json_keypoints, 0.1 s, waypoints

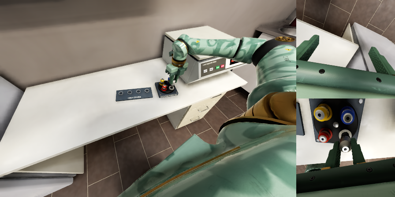R 466 -423 848, -1 -1 -100, -9 -100 1, 23. L 402 404 1004, 0 0 -100, 0 100 0, 110. Base. Head -34 52. Camera 174 -42 1261, 51 -34 -79, -56 -83 0
{"right": {"points": [466.7, -422.5, 967.7, 467.7, -402.0, 847.5, 463.9, -444.8, 847.9]}, "left": {"points": [402.1, 404.3, 1123.9, 402.1, 469.3, 1003.9, 402.2, 339.3, 1003.9]}, "base": [0.0, 0.0, 0.000], "head": [-0.592, 0.909]}

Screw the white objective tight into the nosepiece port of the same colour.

{"right": {"points": [465.5, -422.2, 956.5, 467.0, -403.5, 836.5, 463.1, -441.4, 836.6]}, "left": {"points": [402.0, 404.4, 1123.8, 402.0, 469.3, 1003.8, 402.1, 339.3, 1003.8]}, "base": [-0.1, -0.1, 0.000], "head": [-0.580, 0.910]}
